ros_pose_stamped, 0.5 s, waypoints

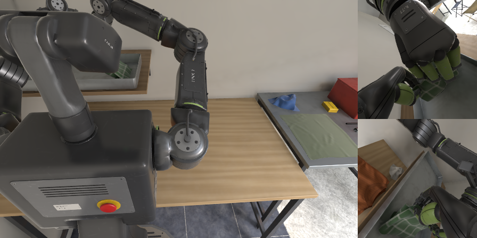R 481 68 464, 33 -20 -92, 7 98 -19, 0, tips 16 46 120, 20 61 125, 4 61 124, -12 56 121, -28 58 109. L 581 72 466, 26 -19 -95, 4 98 -19, 0, tips 17 -46 121, 20 -61 125, 4 -59 124, -12 -55 122, -28 -57 109. Base. Camera -263 -178 777, 76 -6 -65, -6 -100 1
right_pose: {position: {x: 0.4808, y: 0.0684, z: 0.4641}, orientation: {x: 0.019, y: 0.980, z: -0.100, w: 0.169}}
right_gripper: {position: 0.0000}
right_thumb: {thumb_x: 0.0161, thumb_y: 0.0464, thumb_z: 0.1204}
right_index: {index_x: 0.0203, index_y: 0.0605, index_z: 0.1253}
right_middle: {middle_x: 0.0037, middle_y: 0.0611, middle_z: 0.1244}
right_ring: {ring_x: -0.0124, ring_y: 0.0557, ring_z: 0.1214}
right_little: {little_x: -0.0278, little_y: 0.0577, little_z: 0.1094}
left_pose: {position: {x: 0.5808, y: 0.0723, z: 0.4656}, orientation: {x: 0.007, y: 0.987, z: -0.098, w: 0.131}}
left_gripper: {position: 0.0000}
left_thumb: {thumb_x: 0.0166, thumb_y: -0.0465, thumb_z: 0.1210}
left_index: {index_x: 0.0204, index_y: -0.0606, index_z: 0.1254}
left_middle: {middle_x: 0.0039, middle_y: -0.0593, middle_z: 0.1245}
left_ring: {ring_x: -0.0124, ring_y: -0.0549, ring_z: 0.1216}
left_little: {little_x: -0.0278, little_y: -0.0569, little_z: 0.1094}
base: {forward: 0.0000, left: 0.0000, turn_left: 0.000}

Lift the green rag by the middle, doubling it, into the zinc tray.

right_pose: {position: {x: 0.4806, y: 0.1061, z: 0.4281}, orientation: {x: 0.025, y: 0.974, z: -0.154, w: 0.167}}
right_thumb: {thumb_x: 0.0188, thumb_y: 0.0646, thumb_z: 0.1112}
right_index: {index_x: 0.0197, index_y: 0.0441, index_z: 0.1190}
right_middle: {middle_x: 0.0041, middle_y: 0.0544, middle_z: 0.1214}
right_ring: {ring_x: -0.0124, ring_y: 0.0551, ring_z: 0.1214}
right_little: {little_x: -0.0277, little_y: 0.0586, little_z: 0.1094}
left_pose: {position: {x: 0.5811, y: 0.1097, z: 0.4290}, orientation: {x: 0.016, y: 0.980, z: -0.151, w: 0.129}}
left_thumb: {thumb_x: 0.0188, thumb_y: -0.0661, thumb_z: 0.1109}
left_index: {index_x: 0.0198, index_y: -0.0424, index_z: 0.1183}
left_middle: {middle_x: 0.0042, middle_y: -0.0536, middle_z: 0.1221}
left_ring: {ring_x: -0.0124, ring_y: -0.0558, ring_z: 0.1216}
left_little: {little_x: -0.0278, little_y: -0.0577, little_z: 0.1094}
